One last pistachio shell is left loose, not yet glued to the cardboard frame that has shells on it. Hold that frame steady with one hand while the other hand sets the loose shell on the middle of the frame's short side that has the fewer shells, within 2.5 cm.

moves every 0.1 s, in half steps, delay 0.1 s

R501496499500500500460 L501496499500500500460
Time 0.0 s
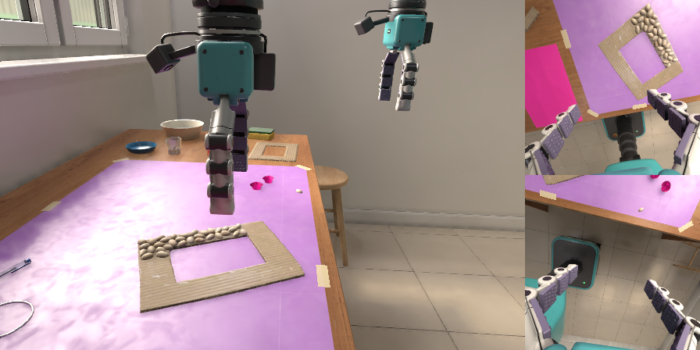C520 R566528425500600500507500600116e636405380 L492541344500600500507500600116e578429310

R487504504500506500460 L492502500503500500460
R465514515500516500460 L477510502506500500460
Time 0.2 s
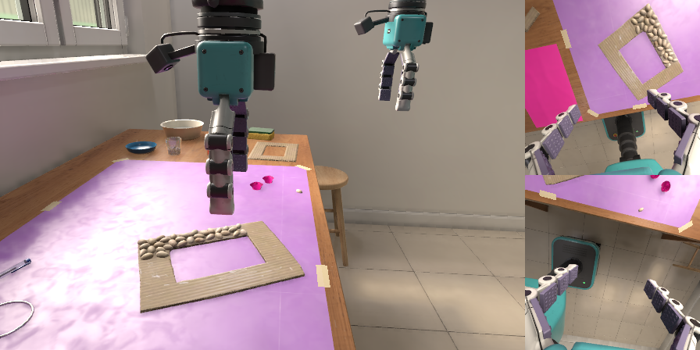C520 R566528425500600500507500600111e636405380 L492541344500600500507500600116e578429310

R436530528500528500460 L457524504510500499500
R413544541500536500460 L442536507513500499460
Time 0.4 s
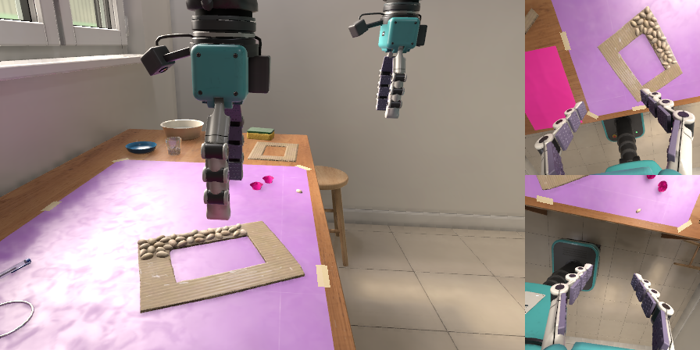C520 R562529426500600500512500599068e633406382 L490542345500600502507498600088e577430310

R400556548500540500465 L434542508513500499460
R396562549500542500500 L432546508514500501460
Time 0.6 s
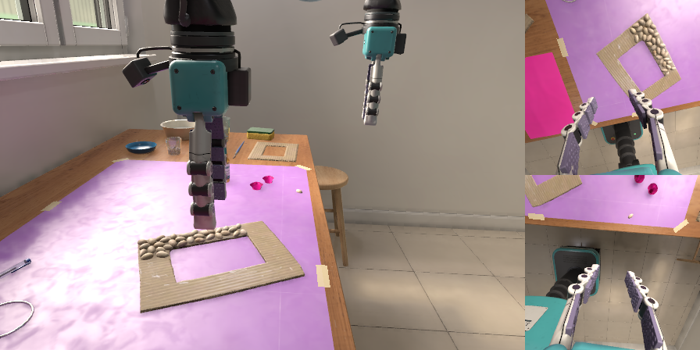C520 R554534430500600500524500597040e624407387 L484545346501600506507494600055e573434310

R402568546501542501500 L437552508514500501460
R407576544501542501500 L443558506516500499477
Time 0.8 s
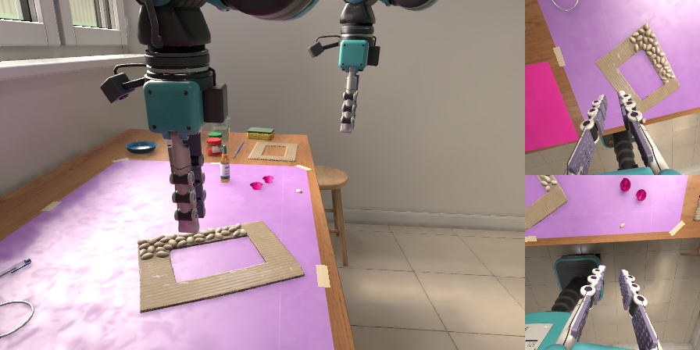C520 R544540435501600499536500593028e613411393 L478550347501600510507490599016e568440311

R415586540501542501500 L450564505516500499500
R423596535501542501500 L456568505516500499500
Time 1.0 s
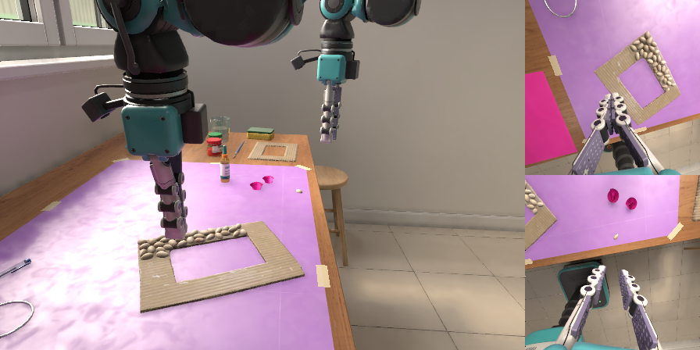C520 R538545438501600500545500589028e603416399 L474554347501599513507487599000e563446310

R438602527501542501500 L466570504514500501500
R454602521501542501500 L476568503514500501500
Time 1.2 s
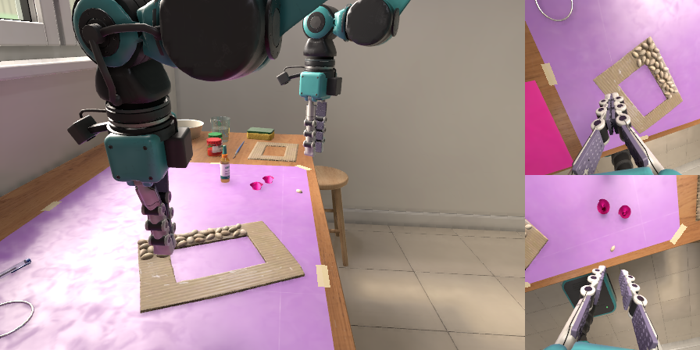C520 R529556442501600500559500581028e594423404 L469562348502598519507481598000e559452310

R471590513501540501500 L487558501514500501500
R485574508500538500500 L493546498514500501500
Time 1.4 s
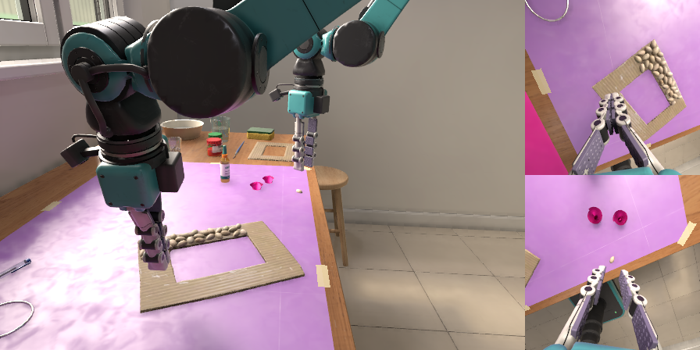C520 R525566444500600500569500573028e587430408 L466568348502597523507477597000e556458310

R494552503500530500500 L499534499511500501500
R500534500500522500500 L500522500508500500500
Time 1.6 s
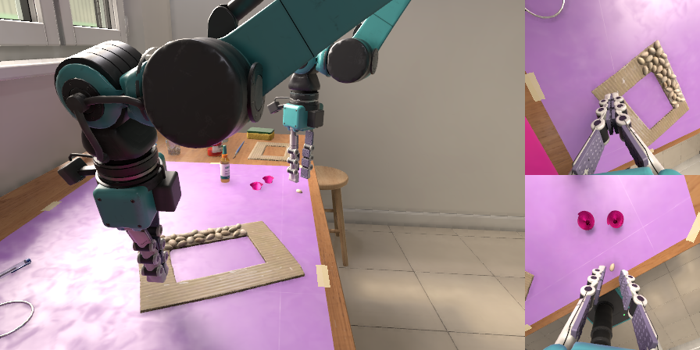C520 R524572445501600500577500564028e582436411 L466573348502596527507473596000e554462309

R501516499500514500500 L500510500506500500500
R501506499 L501502499
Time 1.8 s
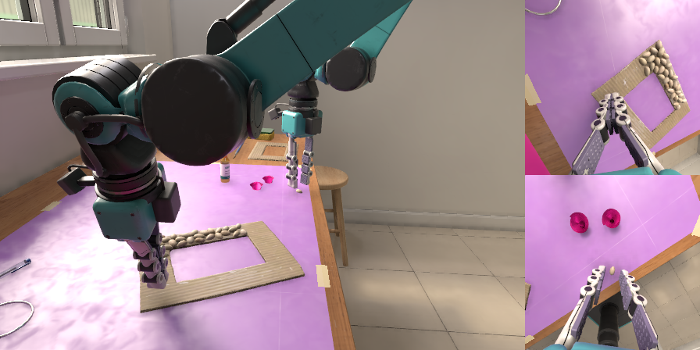C520 R524575445501600500580500560028e580439412 L466574348502596528507472596000e553464308

hold
hold
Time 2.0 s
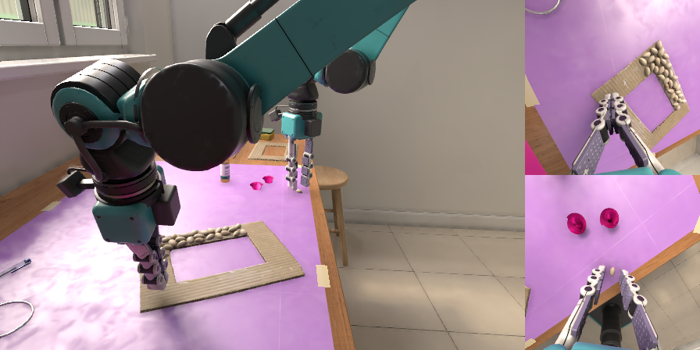C520 R524576445501600500582499558028e580440412 L466575349502595530507470595000e553464308

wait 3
R503494497 L503494497
R503492497
R503492497 L503494497
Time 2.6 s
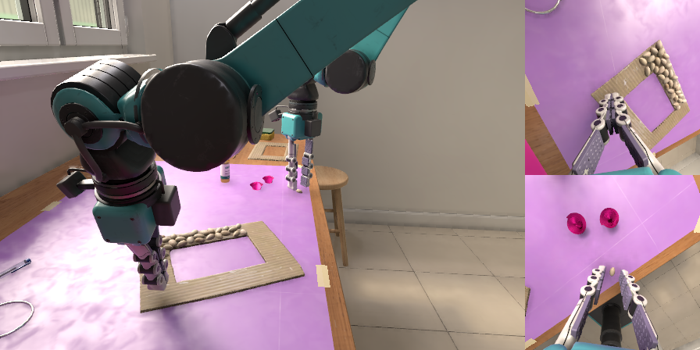C520 R524576445501600500582499558028e580440412 L466575349502595530507470595000e553464308

hold
hold
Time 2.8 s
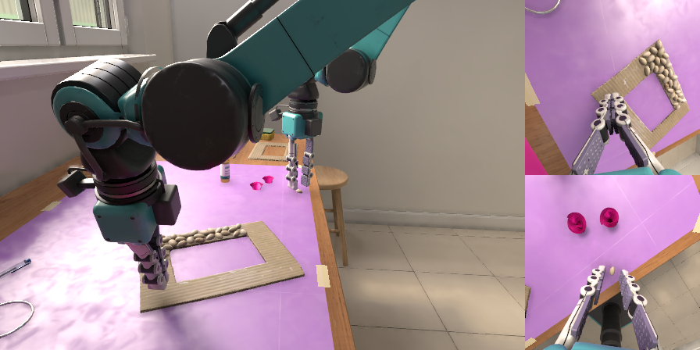C520 R524576445501600500582500558028e580439412 L466575348502595530507470595000e553464308

hold
R501498499501500501496 L501498499
R503502497 L501502499
